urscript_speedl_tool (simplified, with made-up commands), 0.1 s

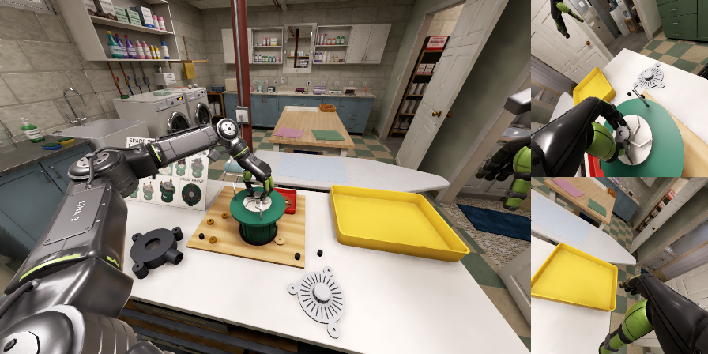R 470 215 290, 0 100 -1, 50 1 87, 96, tips 15 -12 123, 21 106 124, 4 106 125, -13 107 122, -28 104 102. L -26 371 464, -1 100 1, -95 -1 32, 23, tips 15 -26 125, 24 -64 125, 6 -64 125, -10 -41 56, -22 -42 51. Base. Camera 1424, 0 55 84, 100 0 0

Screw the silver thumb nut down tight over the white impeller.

right: speedl(in_tool([0.000, 0.000, 0.000, 0.00, 0.00, 0.00]), a=5)
right: rq_move(0)
right: set_thumb([0.000, 0.000, 0.000])
right: set_index([0.000, 0.000, 0.000])
right: set_middle([0.000, 0.000, 0.000])
right: set_ring([0.000, 0.000, 0.000])
right: set_little([0.000, 0.000, 0.000])
left: speedl(in_tool([0.004, 0.001, -0.003, 0.00, 0.01, -1.63]), a=5)
left: rq_move(169)
left: set_thumb([0.006, 0.015, 0.000])
left: set_index([-0.001, -0.011, -0.001])
left: set_middle([0.000, 0.000, 0.000])
left: set_ring([0.000, 0.007, 0.030])
left: set_little([0.000, 0.010, 0.030])
set_base([0.000, 0.000, 0.00])
